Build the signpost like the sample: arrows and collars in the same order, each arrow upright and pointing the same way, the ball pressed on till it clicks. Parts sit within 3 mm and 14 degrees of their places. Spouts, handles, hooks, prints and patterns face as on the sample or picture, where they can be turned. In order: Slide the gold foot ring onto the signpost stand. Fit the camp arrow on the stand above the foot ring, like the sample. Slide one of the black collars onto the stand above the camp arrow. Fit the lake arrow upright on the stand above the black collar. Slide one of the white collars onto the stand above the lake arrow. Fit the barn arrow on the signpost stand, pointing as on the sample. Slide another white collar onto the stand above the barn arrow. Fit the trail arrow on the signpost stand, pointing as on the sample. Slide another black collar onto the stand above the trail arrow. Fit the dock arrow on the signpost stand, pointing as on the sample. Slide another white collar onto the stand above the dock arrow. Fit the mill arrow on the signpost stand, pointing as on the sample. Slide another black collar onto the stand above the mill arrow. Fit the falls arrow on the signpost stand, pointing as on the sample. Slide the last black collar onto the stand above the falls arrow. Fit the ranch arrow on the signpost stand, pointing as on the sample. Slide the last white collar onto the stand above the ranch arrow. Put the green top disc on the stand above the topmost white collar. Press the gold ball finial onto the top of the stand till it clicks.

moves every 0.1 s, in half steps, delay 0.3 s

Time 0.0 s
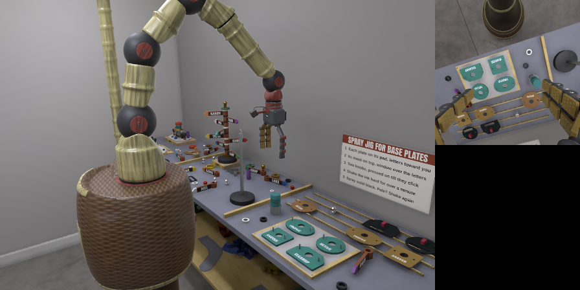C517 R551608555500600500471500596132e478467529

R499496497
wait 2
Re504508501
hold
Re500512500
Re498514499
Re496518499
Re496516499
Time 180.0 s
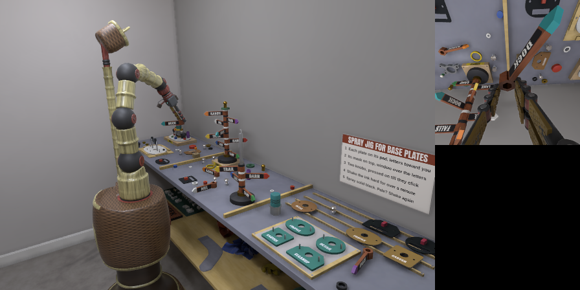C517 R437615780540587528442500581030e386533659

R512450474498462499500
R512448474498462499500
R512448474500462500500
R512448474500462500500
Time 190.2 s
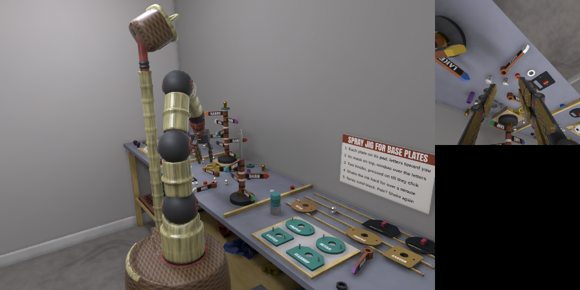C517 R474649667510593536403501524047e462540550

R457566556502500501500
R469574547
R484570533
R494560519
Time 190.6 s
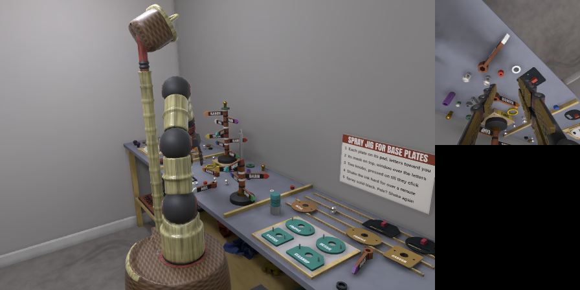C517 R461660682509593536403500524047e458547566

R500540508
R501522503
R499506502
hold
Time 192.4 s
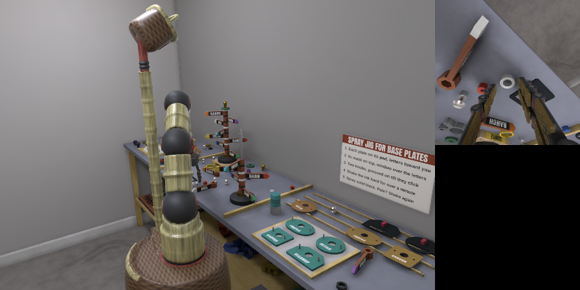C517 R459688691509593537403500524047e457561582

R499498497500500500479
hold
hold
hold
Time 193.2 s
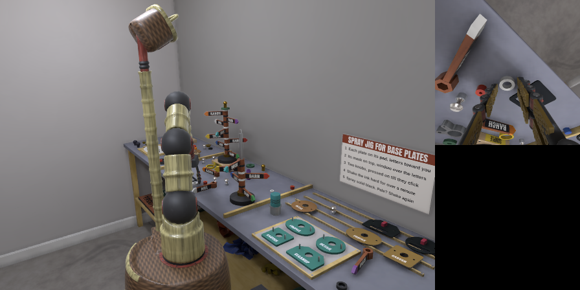C517 R458689692509593537403500524035e457561583

hold
R501498498500500500496
hold
R499498497
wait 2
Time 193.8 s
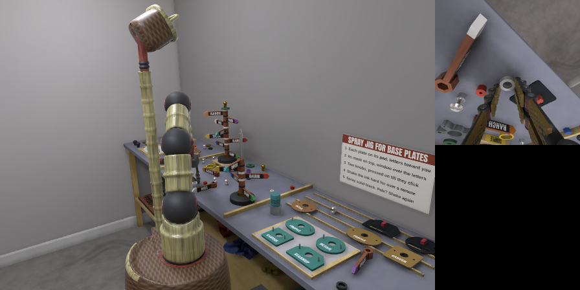C517 R459689692509593537403500524030e457561583

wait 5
R497482495
R497464491
R498430485
R501406477
R509392471500502500500
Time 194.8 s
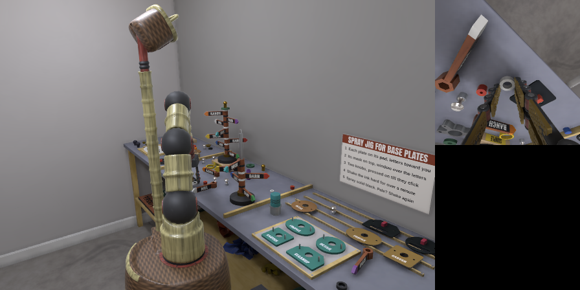C517 R459688691509593537403500524030e457561582

R517394466
R528398463
R538402459498502499500
R548410454498504499500
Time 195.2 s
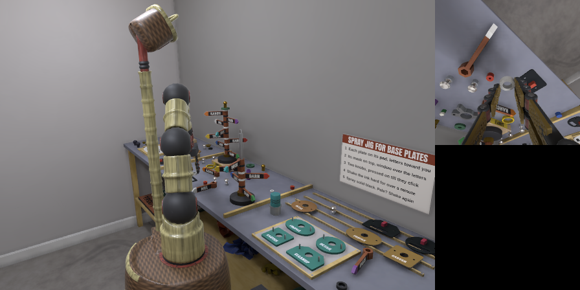C517 R460666685509592537403499525030e458549569

R555414450
R560420448500504500500
R565422447
R567424448499506497500
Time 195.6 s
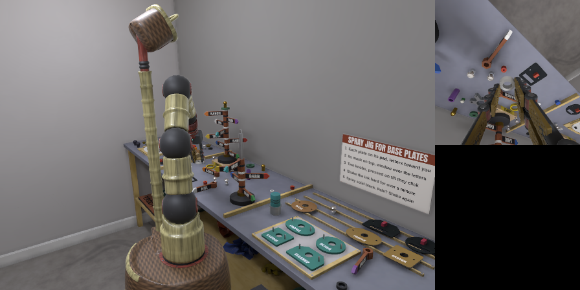C517 R470648676509593537403499526030e462541555

R566424449499506497500
R564422451498506499500
R563418453498508499500
R563416453498508499500
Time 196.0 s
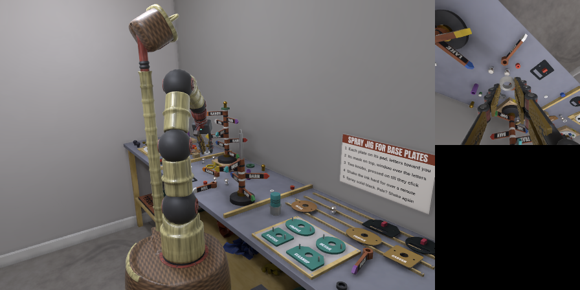C517 R484632665511592537404500529030e464536541

R560414456499508497500
R559410458501510498500
R557410459500512500500
R557410457498512499500
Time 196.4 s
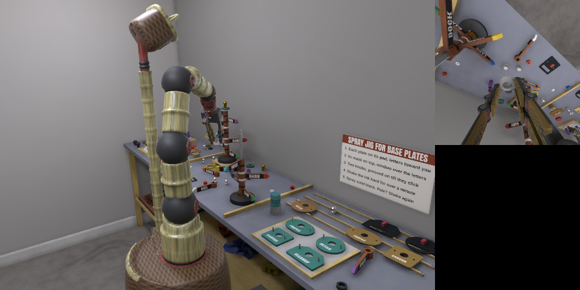C517 R495618657512593536406499533030e465534533

R560414456499512497500
R562426448499512497500
R565440441500512500500
R560458443500510500500
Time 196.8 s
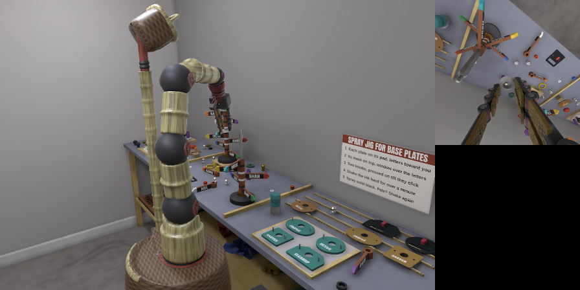C517 R509598647515593535409499541030e465531524

R548472452499508497500
R531490468499504497500
R514504483
R504508493
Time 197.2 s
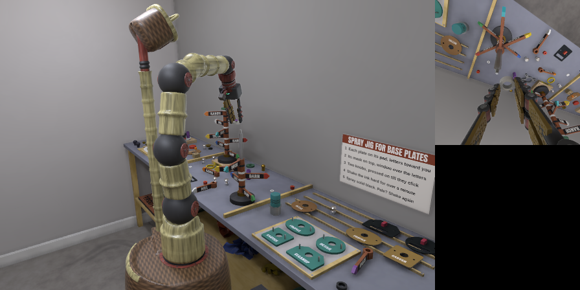C517 R521588636517593534412499547030e464530519

hold
R499496497500502500500
hold
hold
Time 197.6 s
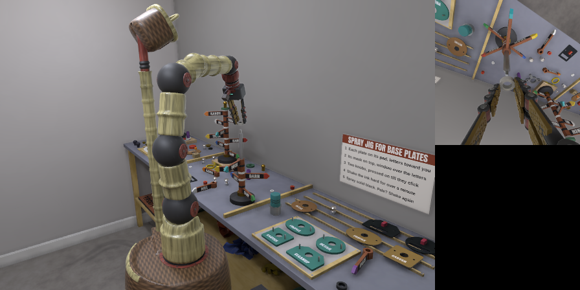C517 R523590635518593533412500548030e464530518

R497510495503500499500
R497526495505500497500
R497534495
R497532495503500499500
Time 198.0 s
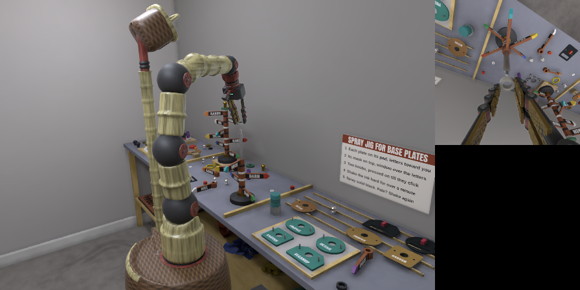C517 R523591634518592533413500549030e464531518

R499534497
R499532497
R499534497
R497538495
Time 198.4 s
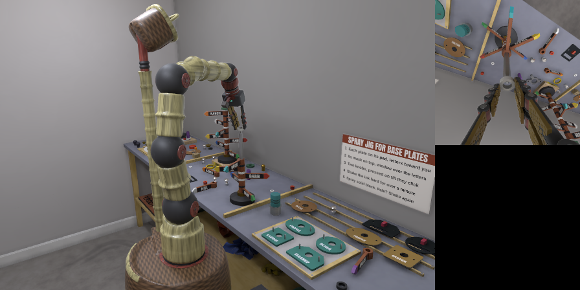C517 R523598634519592535413500549030e463531517

R499556496
R499576497
R499590497
R499590497
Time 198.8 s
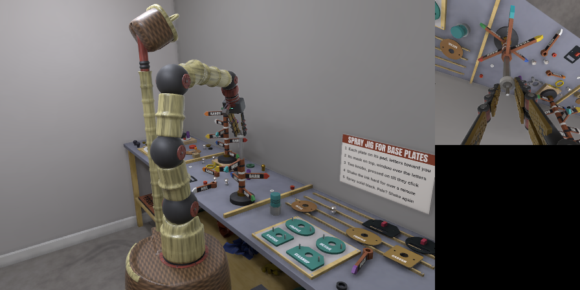C517 R523606634519592535413500549030e463531517

R497576495
R497556495
R497534497
R499522497500500500516
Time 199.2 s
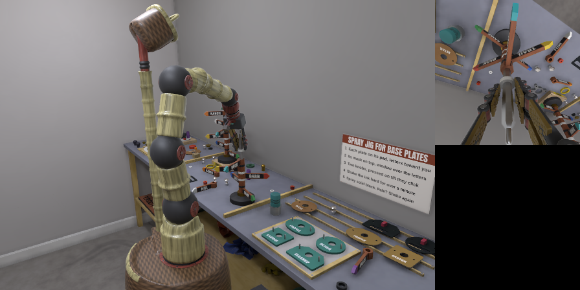C517 R524627634519592535413500549030e465533521

R499508497
hold
hold
hold
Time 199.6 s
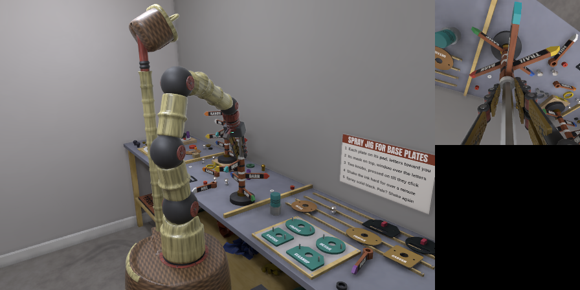C517 R523633634520592535413500549030e466533522

hold
hold
hold
R492486487
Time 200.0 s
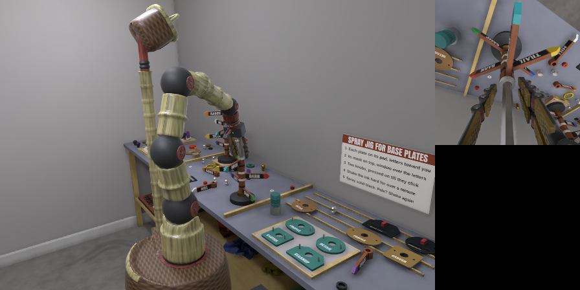C517 R523633634519592535413500549046e466534522

R483474474
R471456459
R457448455503498499500
R450462474
R447490502
